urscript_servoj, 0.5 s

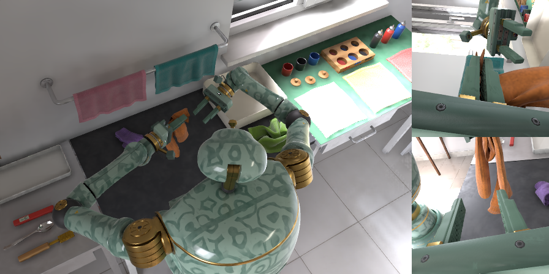R joints 58 45 -50 80 164 -101 -52, 479 -165 238, -25 91 -33, 96 27 0, 44. L joints 66 35 -79 114 153 1 172, 452 -73 309, 27 -96 5, 17 -1 -98, 4. Torso joints 348. Base. Camera -289 329 1451, 46 -32 -83, -49 -87 6
servoj([1.0162, 0.7901, -0.8762, 1.3888, 2.8603, -1.7589, -0.9041]) # right
rq_move(154) # right
servoj([1.1511, 0.6187, -1.3770, 1.9856, 2.6672, 0.0125, 2.9998]) # left
rq_move(245) # left
set_torso([0.348])
set_base([0.000, 0.000, 0.0000])

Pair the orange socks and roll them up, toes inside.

servoj([0.9788, 0.7650, -0.8378, 1.3699, 2.8558, -1.7777, -0.9014]) # right
servoj([1.1466, 0.6182, -1.3730, 1.9849, 2.6667, 0.0103, 2.9995]) # left
rq_move(247) # left
set_base([0.000, 0.000, 0.0002])
